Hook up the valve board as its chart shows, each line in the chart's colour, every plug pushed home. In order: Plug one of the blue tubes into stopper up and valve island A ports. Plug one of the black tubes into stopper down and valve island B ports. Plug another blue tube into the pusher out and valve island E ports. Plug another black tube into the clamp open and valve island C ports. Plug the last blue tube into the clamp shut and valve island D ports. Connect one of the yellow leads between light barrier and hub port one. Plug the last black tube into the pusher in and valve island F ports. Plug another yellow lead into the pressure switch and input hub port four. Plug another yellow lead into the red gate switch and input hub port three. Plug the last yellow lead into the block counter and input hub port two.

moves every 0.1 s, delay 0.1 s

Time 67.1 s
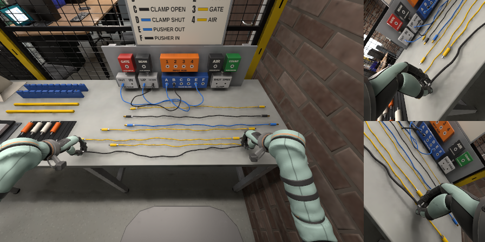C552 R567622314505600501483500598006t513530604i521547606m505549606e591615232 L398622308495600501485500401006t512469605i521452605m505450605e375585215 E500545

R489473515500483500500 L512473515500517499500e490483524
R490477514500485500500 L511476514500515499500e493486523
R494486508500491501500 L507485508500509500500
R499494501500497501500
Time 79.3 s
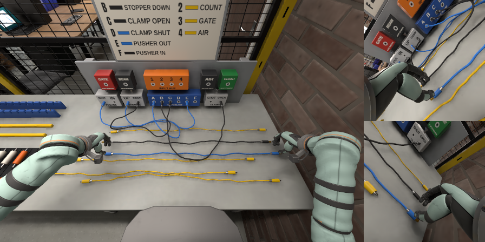C552 R598621309506600500498500600021t513522604i520556606m505556605e592615226 L423621309494600500499500400022t513478604i520443606m505443605e377589230 E500545

R499519498500501500500 L501518497
R499515499 L501515497
R500511499 L501511498
R500508499e492503497 L501508499
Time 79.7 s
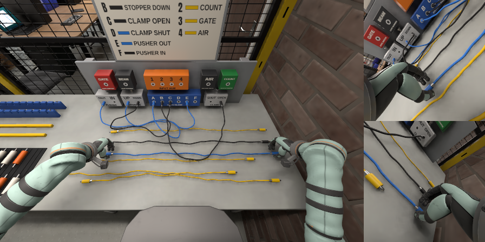C552 R598629308506600499500501600021t513522604i520556606m505556605e587617222 L423629308495600500499500400022t513478604i520443606m505443605e380593226 E500545

Re494502498 L500504499501499500500
R500500499
L500500499i499500500
hold
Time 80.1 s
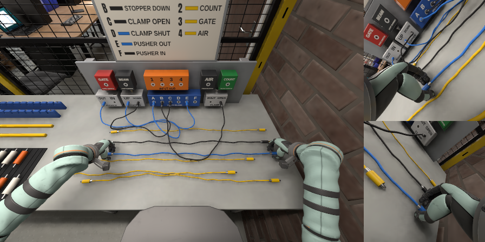C552 R598631309506600500500500600021t513522604i520556606m505556605e585618221 L423631308495600501500501400022t513478604i521443605m505443605e381594225 E500545

Rt500503500i500497500m500497500 Lt500498500i499503500m500503500
Rt500505500i500494500m500495500 Lt500496500i500505500m500505500
R500500499500500500500t500505500m500495500 Li500505500
Rt500504500i500493500m500495500 Lt500496500i500506500m500505500
Rt500504500i500492499m500495500 Lt500496500i500507499m500505500
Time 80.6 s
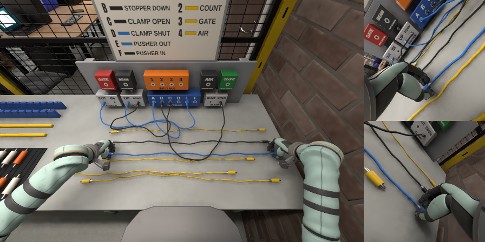C552 R598631309506600500500500600015t513526604i520554606m505553605e585618221 L424631308495600501500501400017t513475604i520445606m505447605e381594225 E500545

Rt500504500i500492499m500495500 Li500508499m500505500
Rt500499500i500492499m500500499 Lt500496500i499508499m500505500
Rt500501500i500496500m500498499 Lt500502500i499507499m500500499
Rt501509497i499495498m500494497 Lt500502500i499506500m500500499
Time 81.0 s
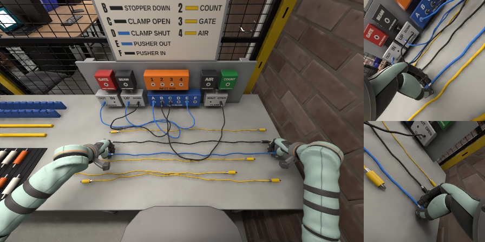C552 R598631309506600500500500600009t513528605i521548606m506550606e585618221 L424631308495600501500501400009t513473604i521451606m505451606e381594225 E500545

Rt501517495i498493497m499491497 Lt500497499i499502499m500504498
Rt502522492i497490496m499489496 Lt501487497i499504498m500507498
Ri497491496 Lt502480494i498507497m499510497
R500498499i497490496 L500499499t502479493i498508497m499510496
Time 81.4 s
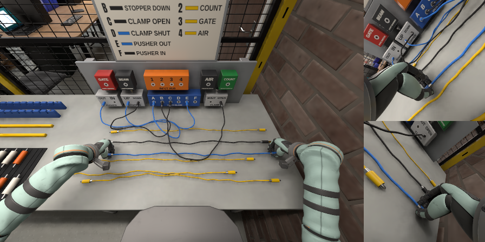C552 R598631309506600500500500600006t513529605i521547606m505548605e585618221 L424631308495600501500501400008t513473604i520453606m506452605e381594225 E500545

R499493501500498500500m499489495 L502493502499502500500t502481493i498509496
R496486506500496500500 L505486506500505500500t502481493i498510496m499511495
R492482513499492499500 L509482513501508500500
R488480520499488499500 L513480520501512499500
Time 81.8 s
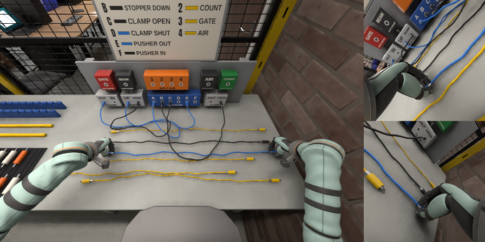C552 R597628310506600500497500600006t513529605i519546606m505548606e587617223 L425628309495600500497500400006t513471604i519453605m505452606e380593228 E500545

R485482526499485499500 L518481526500515499500
R482484529499484499500e509491538 L521483529501517499500
R480486529499483499500e505491538 L523485530501518499500
R479488527499483499500e503490536 L523488528501518499500
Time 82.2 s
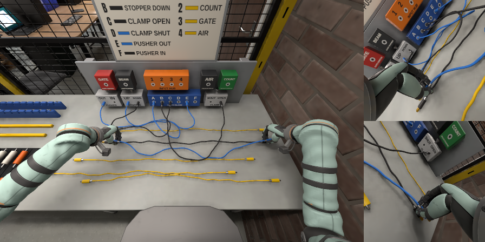C552 R590621321508600499475503597006t513529605i519546606m505548606e592614237 L432621320496600502475501403006t513471605i519453605m505452606e380590242 E500545

R478489525499483499500e501489533 L524489525501518499500
R477490523499482499500e498488532 L526490523501518498500
R476491520499482499500e496489529 L528491521502518498500
R475492518499483499500e494489528 L529492519502518499500
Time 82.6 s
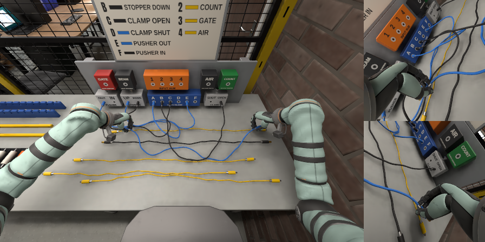C552 R581617332510599499450506587006t513529605i519546606m505548606e593609252 L443616332498600504449502414006t513471605i519453605m505452606e385588256 E500545

R475493517499483499500e493490527 L529493518501517499500
R474493516499483499500e491490526 L530493516501517499500
R473494514499483499500e489489524 L531494514501518499500
R473494512499483499500e488489523 L531494514501518498500
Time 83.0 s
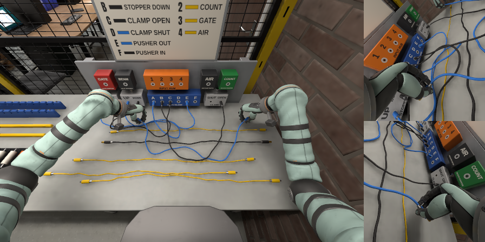C552 R569614341512599500429509570006t513529605i519546606m505548606e590604264 L456614340500600505428504431006t513471605i519453605m505452606e393588269 E500545

R473495511499483499500e487489522 L531495512501517498500
R473496511499483499500e486489522 L531496511502517499500
R472496510499483499500e484488521 L531496510502518499500
R472497509499483499500e483489520 L532497509501518499500
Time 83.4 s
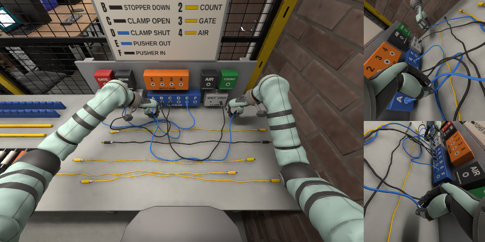C552 R557613347514599501414512549006t513529605i519546606m505548606e585599274 L470612347504600506412506453006t513471605i519453605m505452606e403586279 E500545

R473497508499482499500e482488520 L532498509501517499500
R473499508499483499500 L531500509501517499500
R474501511499484499500 L530501511502517499500
R475504513499485499500 L527504513502515499500
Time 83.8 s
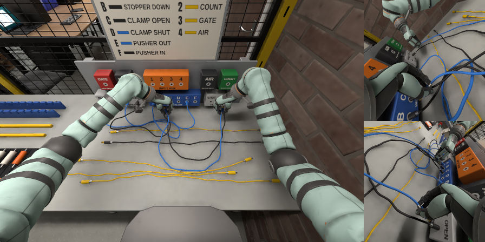C552 R545612351516599503404515524006t513529605i519546606m505548606e577593282 L485612351507600505403508479006t513471605i519453605m505452606e417584288 E500545

R482506515500489500500 L519506515501510499500
R491506515500494500500 L510506515501506500500
R496503508 L504503509
hold
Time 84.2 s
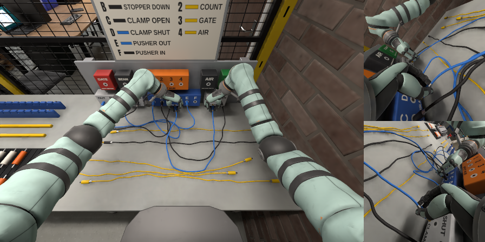C552 R537616358516599504401515506006t513529605i519546606m505548606e569587289 L493616358509599505400509497006t513471605i519453605m505452606e431579294 E500545

hold
R501498498501500500500
hold
hold
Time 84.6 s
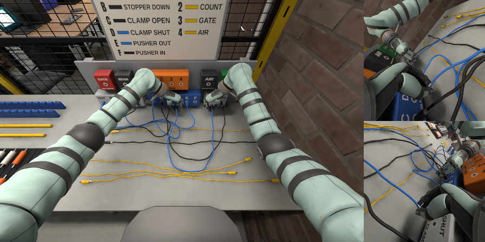C552 R537616359516599505401516506006t513529605i519546606m505548606e569587290 L494616359509599506400509497006t513471605i519453605m505452606e432579295 E500545

R501499502501496500500 L503500501501502500500
R501500504501492500500 L505501503502504500500
R501501504501491500500 L506501505503506500500
R501501503501492500500 L506500506504507500500
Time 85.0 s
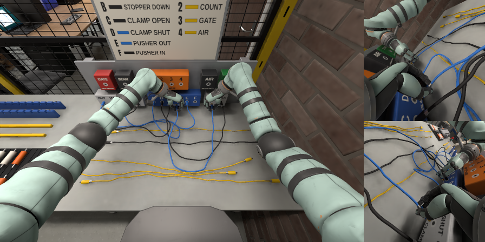C552 R537616360515599506401515501006t513529605i519546606m505548606e568585291 L495617360509599507400509500006t513471605i519453605m505452606e434578295 E500545

R500499504501495499500 L504499505
R500498505 L501498505
R499497505 L499498505
R499498505501500500500 L499498506
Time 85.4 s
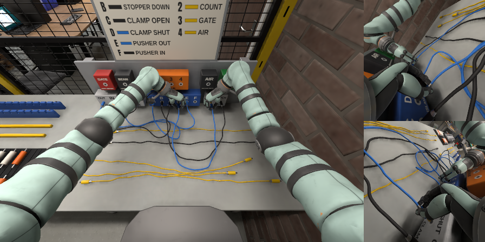C552 R538617363515598508402516493006t513529605i519546606m505548606e566581293 L496617363509599509401509506006t513471605i519453605m505452606e439575297 E500545

R501498506503499500500 L499498506503500500500
R501498505505499501500 L499498505506500500500
R501498505507499501500 L498499505507499500500
R501498506507500500500 L498499506507499500500
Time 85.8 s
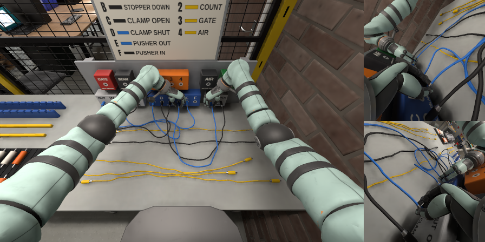C552 R538617366515598512402516492006t513529605i519547606m505548606e566579295 L496617366510599513401509507006t513471605i519453605m505452606e441574298 E500545

R501498508506500500500 L497500508507499500500
R502499509506499500500 L497501509506499499500
R503501508 L497501508
L497502506
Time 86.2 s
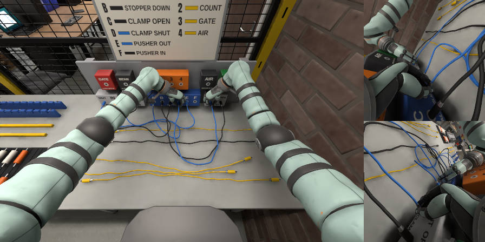C552 R538617369514597522402516492006t515530604i520547606m505548606e567581295 L496617370510597523401509507006t515471605i520453606m505452606e440576299 E500545

L497501506501499500500
R502499505 L498499506
R501499505501501500500
hold
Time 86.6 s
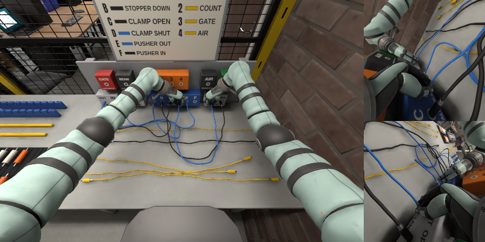C551 R538617370514596522402516492005t515531604i520548606m505549606e567581296 L496617370511597524401509507006t515470604i520452606m505451606e440576299 E500545

R502499505
hold
R502499505500500500500 Lt500486495i498509497m500509496
R502499503t499512495i498492497m500493496 L498500503t500495499i499503499m500503499
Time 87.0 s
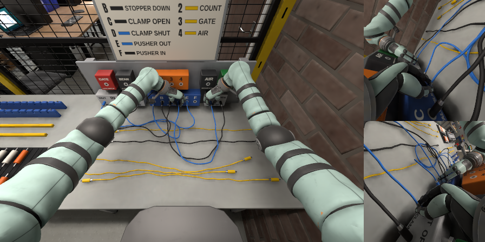C551 R538617370514596523402516493005t515531604i520549606m505549606e567581295 L496617370511597524401509507006t515470604i520452606m505451606e440576299 E500545

R502499501t498500499i499501499m500501498 L498500501t500501500i500499500m500499500
R501499499t497492500i500507499m500507499 L499500500t500502500
R501496498t497490500i500507499m500507499 L499498498t500502500i499498500m499499500
R501488494500501500500t497490501i500507499m500507500 L499489494t500502500m499498500
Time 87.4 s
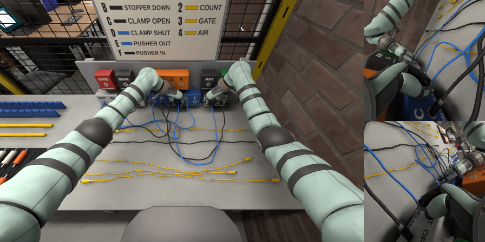C552 R538617369514596523402516492009t515530604i520551606m505552605e567582293 L496617369511597524401509507009t516472605i521449606m505449607e438576297 E500545

R501480489500502500500t499495500m500503500 L498480489500498500500t499505500i500494499m500493499
R505478481501507501500t500499500i500501500 L496478481499493500500t498506500i500494499
R510482476500512502500m500499500 L494481476498488499500t498504500
R516490477499515503500e515519483 L492489476498485499500t498502500i500498500m501499499
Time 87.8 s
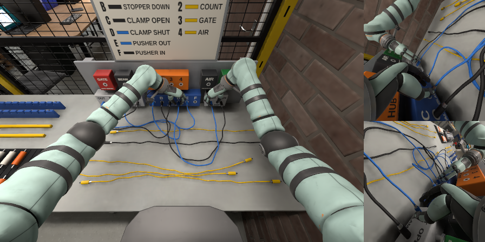C552 R539610364514596523401515498024t512521604i520558605m505558605e571585289 L495611364509597524400509501018t515476605i520445606m505444606e431579294 E500545

R519497481499516503500 L490497479497483499500
R522501485499517503500 L488502482497483499500
R523503487499517503500 L487503484497483498500
R524503488499517502500 L487502484498482498500
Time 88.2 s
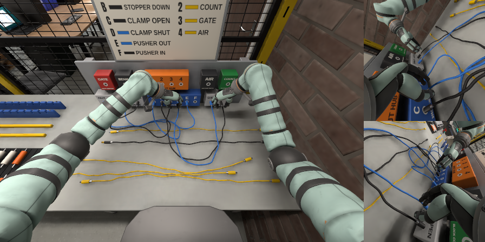C552 R548608356515597519403511522023t513522604i520557605m505557605e579594282 L490609355504597523403510476022t513478605i520443605m506443605e419584289 E500545

R526502489500517502500 L486501484498482499500
R527501491500517503500e510510484 L486501485497483499500
R527501492499517503500e508508486 L485501486497483499500
R527501493499517503500e509507487 L484501487497483499500
